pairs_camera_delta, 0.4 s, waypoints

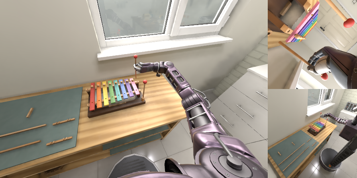R 17 -159 605, -73 -49 48, -69 53 -50, 4, tips 13 32 104, 20 48 105, 5 49 105, -8 34 49, -18 34 44. Base. Head -13 47. Camera 554, 0 -68 -74

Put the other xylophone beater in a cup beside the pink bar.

position x=+2 y=+15 z=+20 rotation rx=+0.5 ry=+0.1 rz=+0.2 grip=-4 thumb thumb_x=+1 thumb_y=+7 thumb_z=-2 index index_x=-1 index_y=-4 index_z=-1 middle middle_x=+0 middle_y=-3 middle_z=-1 ring ring_x=+0 ring_y=+0 ring_z=+1 little little_x=+1 little_y=-1 little_z=+1 | base forward=+0 left=+0 turn_left=+0.0 | head pan=+0.1 tilt=+0.0
